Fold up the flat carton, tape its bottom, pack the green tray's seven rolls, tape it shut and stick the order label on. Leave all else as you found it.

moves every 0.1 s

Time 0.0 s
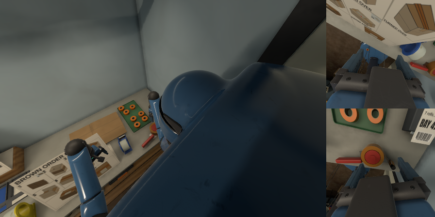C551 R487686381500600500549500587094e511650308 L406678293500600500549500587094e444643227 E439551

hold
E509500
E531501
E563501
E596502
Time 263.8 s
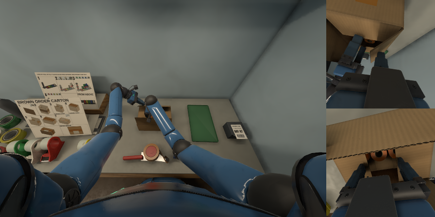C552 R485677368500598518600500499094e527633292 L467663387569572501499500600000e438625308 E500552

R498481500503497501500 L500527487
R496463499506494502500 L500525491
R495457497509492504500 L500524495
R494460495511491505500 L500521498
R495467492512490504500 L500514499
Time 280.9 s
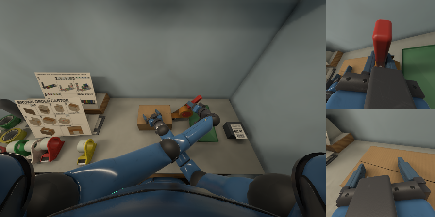C552 R476672375454534582587500549094e546651259 L553652382466539586579561504030e508617286 E500552

L495494502
L494488502
L494485501
L495485501
L495484501
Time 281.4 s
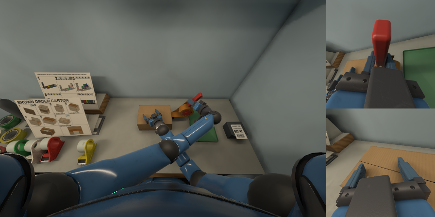C552 R476672375454534582587500549094e546651259 L552645382466539586579561503030e507618285 E500552

L495483502
L496483502500500501500
L497483502500500498500
L498483501500499493500
L497482501500499488500
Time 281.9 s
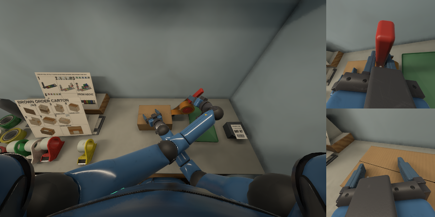C552 R476672375454534582587500549094e546651259 L552636382470542585584554504027e506620285 E500552

L493480500501500487500
L488479499501500487500
L483481499500500488500
L479483499500500489500
L476486500501500490500
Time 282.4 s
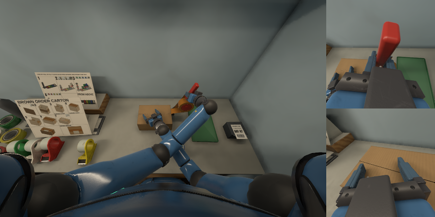C552 R476672375454534582587500549094e547651260 L544626380481548586595532503026e499627284 E500552

L473490500501500491500
L472493500500501492500
L473495499500501492500
L476499500501501493500
L480503501501500494500
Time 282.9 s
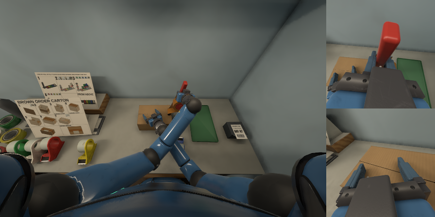C552 R476672375454534582587500549094e547651260 L530624380490550586599517502026e488635282 E500552

L485508501500500494500
L490511501500500495500
L494508501
L498506501
hold
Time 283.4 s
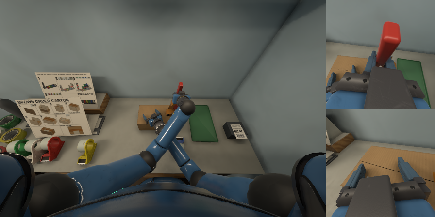C552 R476672375454534582587500549094e547651260 L526626380492549587599512502026e483638280 E500552

hold
L503506503
L507505503
L510504504
L509503504
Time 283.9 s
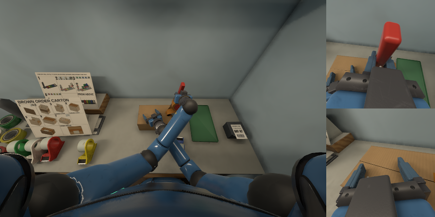C552 R476672375454534582587500549094e547651260 L529626380492550586599513502026e485637281 E500552

L496502502500500495500
L481501501500500493500
L473501502499500493500
L471502502499500494500
L471503502500500494500
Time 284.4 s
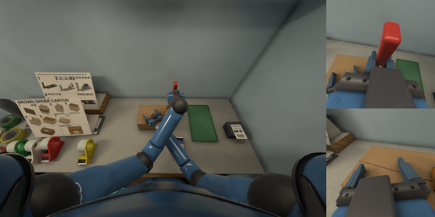C552 R476672375454534582587500549094e547651260 L519625380497550587600503501026e479640280 E500552

L474503502500500495500
L484504502
L494505503499499499500
hold
L500505502
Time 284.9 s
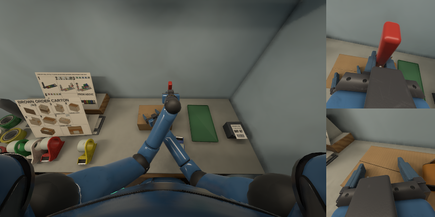C552 R476672375454534582587500549094e547651260 L513624380498550587600500502026e475642278 E500552

R501510498
R501503493497499498500 L499505502
R501495485497497498500
R501491472497495498500 L498505502
R502491462497493498466 L496505501500500499500
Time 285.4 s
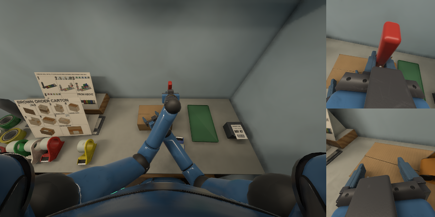C552 R477670367451537579585500552094e550652254 L513624380498550587600500502026e475642277 E500552

R507493460498492498500 L483504500500500496500
R512492466498493498500 L467504500499500492500
R518489480497493497500 L457505500499500491500
R522485493497491495500 L453506501499500492500
R525484503497487494500 L452506501499500493500
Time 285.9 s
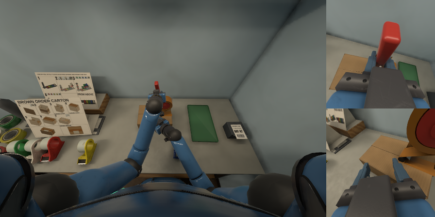C552 R487664353442545568575498566060e557653244 L494623380507549587599485501026e465646275 E500552

R528485510497484494500 L452507501499499493500
R530490514497483495500 L452508501499499494500
R533496517497483495500 L452508501499499494500
R537503519497483496500 L451509500499500494500
R540508521497483497500 L449510501499500494500
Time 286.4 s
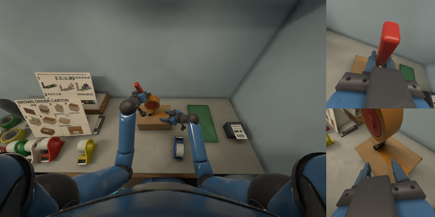C552 R505661361428554544550496587060e555652257 L468624379515547587595469501026e453649269 E500552

R542513522497483497500 L448510501499499494500
R542516522497483498500 L449510501499499494500
R538520522498483498500 L451511500499500494500
R532524521499483497500 L453511500499500494500
R523527519499483496500 L455511500499499493500
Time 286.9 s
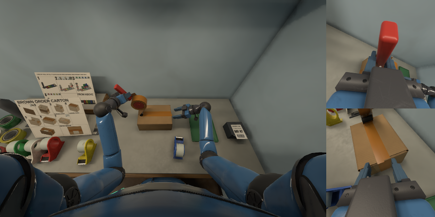C552 R525672372420558516518498598060e561645281 L442627378522544587588453501027e444650266 E500552

R513529515498483496500 L457510500499499493500
R500528510498485496500 L458512499500499491500
R490525506499488497500 L458514498500498488500
R485518502499492497500 L460516497500498485500
R485509499 L464514497501498482500
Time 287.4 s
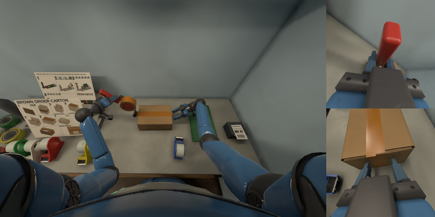C552 R523684375421562496495500600060e562634298 L420634377531537588574433502026e438650264 E500552

R490503498500499499500 L469517497501498481500
L474520497501499481500
L479523498501499481500
L484524499501500482500
L490523499500500483500
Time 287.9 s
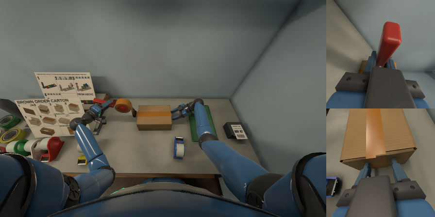C552 R521685375422562496495500600060e561633299 L408646377540524588548412502026e433649263 E500552

L494519499500500484500
L501515499500500487500
L505511499501500491500
L506506499500500494500
L505501499500500496500
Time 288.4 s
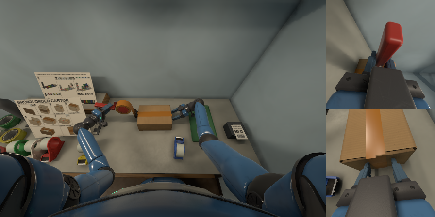C552 R522685375422562496495500600060e561633299 L408653377543517589534406502027e433649263 E500552

hold
hold
L505505500
L505511499
L505515499
L506517499
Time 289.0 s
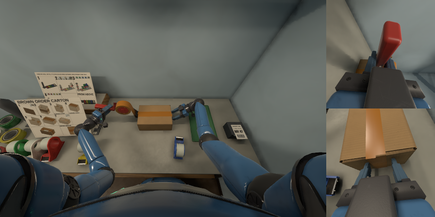C552 R522685376422563496495500600060e562633300 L407655376543515589531405501026e433649263 E500552

L508518499
L506514500
L503513499
L503512498
L503506498
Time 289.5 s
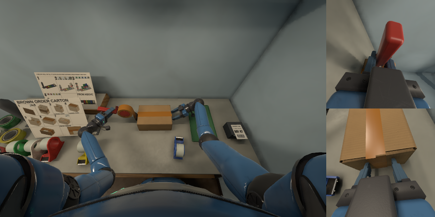C552 R521685375422562496495500600060e561633299 L408663376543517589534406502027e434650262 E500552

L503502499
hold
hold
L504497500
L505495500
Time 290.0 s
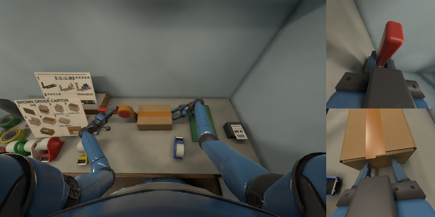C552 R522685375422562496495500600060e561633299 L408664376543517589534406502027e434650262 E500552

L506495500
L507494499500500498500
L509492500499500502500
L511490501499500507500
L514486501499501510500
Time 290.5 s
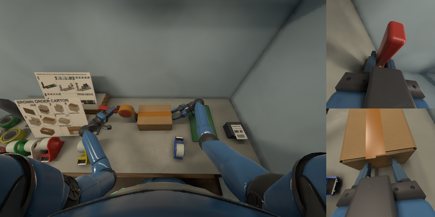C552 R522685375422562496495500600060e561633299 L411661376541521589541409503028e436650260 E500552

L516482501499500512500
L518481501499500512500
L519481500500501513500
L520481500500501513500
L520482500500500513500
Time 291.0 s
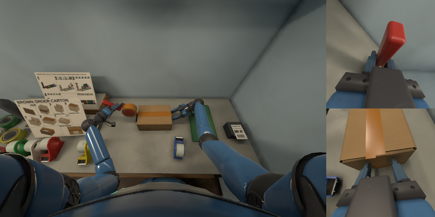C552 R521685375422562496495500600060e561633299 L420652377533534588565424505028e440651258 E500552

L521483500500500513500
L521485500500500512500
L518490500500500509500
L516496500500501505500
L511500500500501501500
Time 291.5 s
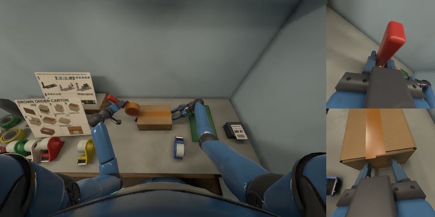C552 R522685376422562496495500600060e561633300 L429645377523541588582442505028e444652257 E500552

L506503500
L496504500
L486503499
L479500499500500497500
L476497498500500497500
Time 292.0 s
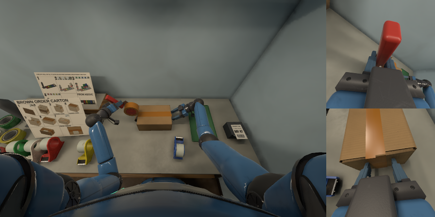C552 R521685375422562496495500600060e561633299 L424646377525541588581441505026e442651258 E500552

L475496498
L477496498500500498500
L487497499
hold
hold
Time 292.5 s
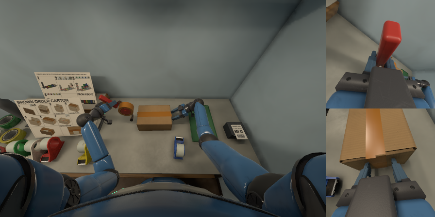C552 R521685375422562496495500600060e561633299 L416645376526541587580440505026e439650261 E500552

hold
L500499499501500498500
hold
R506495497499502501468
R516487492498506504500
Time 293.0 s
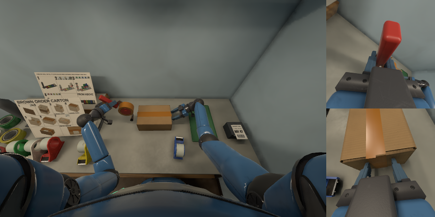C552 R522684375421562496496501600060e562634298 L416645376526541588579439505026e439651261 E500552

R525484487496509507500
R528486484494511510500
R528489484494512511500
R528491484494512511500
R527492484493512512500
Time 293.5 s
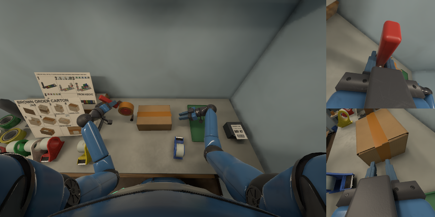C552 R535677368413549507514510598028e568642285 L416645376526541588579439505026e438651261 E500552

R526493483493512512500
R526494482493512512500
R527494482494513512500
R527493481494512512500
R528492479494512512500
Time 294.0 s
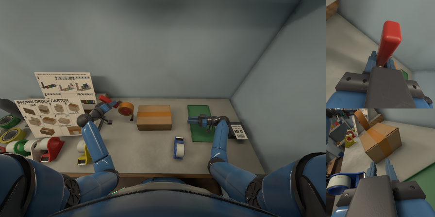C552 R551673358408529525534529589028e571647271 L416645376526541588579439505026e439651261 E500552

R529492478494512512500
R529493477494512513500
R530493476495511513500
R531493475495511512500
R531493475494512512500
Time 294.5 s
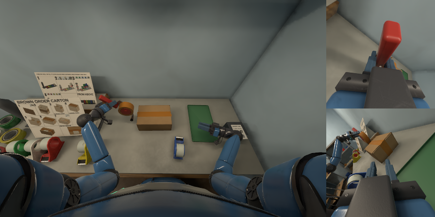C552 R568670345411512544544548576028e570651258 L416645376526541588579439505026e439651261 E500552

R531494475494512513500
R531495475495512513500
R531496476495512512500
R530497478494512511500
R530498480494513511500
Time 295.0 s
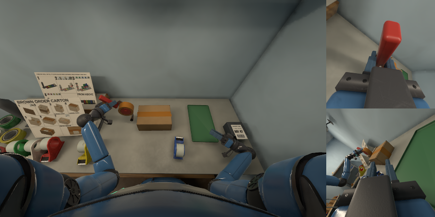C552 R585667332423498564547566559028e566652250 L416645376526541588579439505026e439651261 E500552

R529500482494513512500
R530501484494512512500
R530502487494512511500
R530503490494512511500
R530505491493513511500
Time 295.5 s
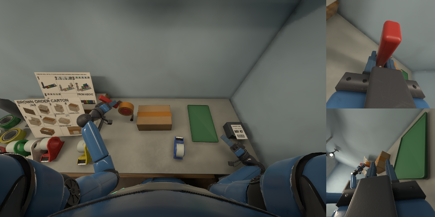C552 R602668324441492581543582539028e565653246 L416645376526541588579439505026e439651261 E500552

R531506492493513511500
R531506493494512512500
R531507493494512512500
R532508493494512512500
R532509494494513512500
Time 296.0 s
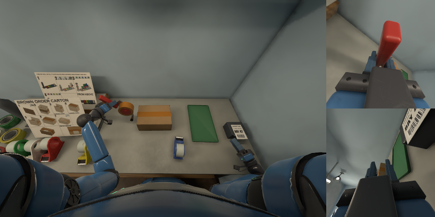C552 R619672320464492593529594520028e566652246 L416645376526541588579439505026e439651261 E500552

R532510494494513512500
R532511494494513512500
R532511494495512511500
R532513495495512511500
R530514498495512511500
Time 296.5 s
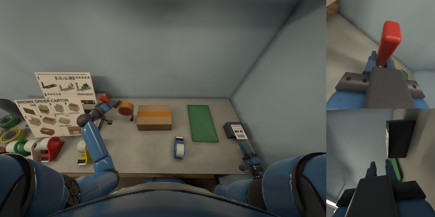C552 R637678317488496599510599505028e570652245 L416645376526541588579439505026e439651261 E500552

R526514501496510510500
R517511503498507507500
R507506502
R501501500
hold
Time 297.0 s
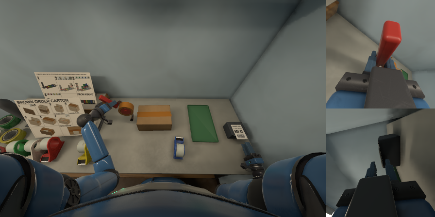C552 R644683317499499600500600501028e573651246 L416645376526541588579439505026e439651261 E500552

hold
hold
hold
R501499498
R501499497
L500498499
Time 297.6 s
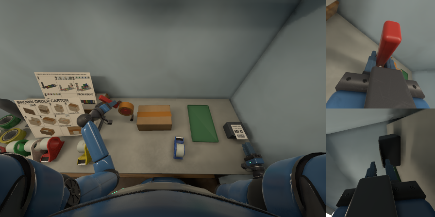C552 R644682317499499600500600501028e573652246 L416645376526541588579439505026e439651261 E500552

hold
hold
R500500511499500500500
R499500521
R499500522500501500500
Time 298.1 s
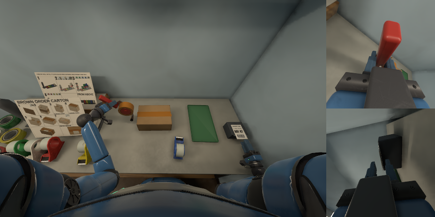C552 R644683323499500600500600500028e573651247 L416645376526541588579439505026e439651261 E500552

R500500519
R500500516
R500500513
R500500507
hold
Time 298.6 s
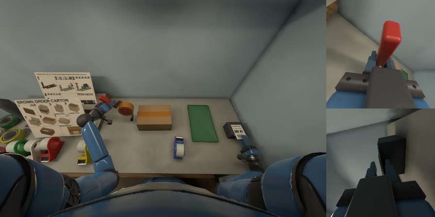C552 R644683330500500600500600500028e574651249 L416645376526541588579439505026e439651261 E500552

hold
R500499499500500500472
hold
hold
hold
hold
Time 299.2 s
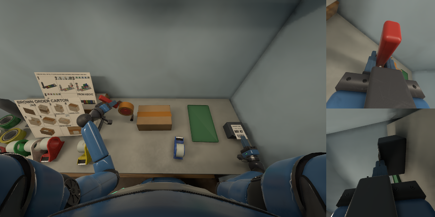C552 R644683329500500600500600500000e574651249 L416645376526541588579439505026e439651261 E500552

hold
R500499499
R500495493
R500490487
R500483484
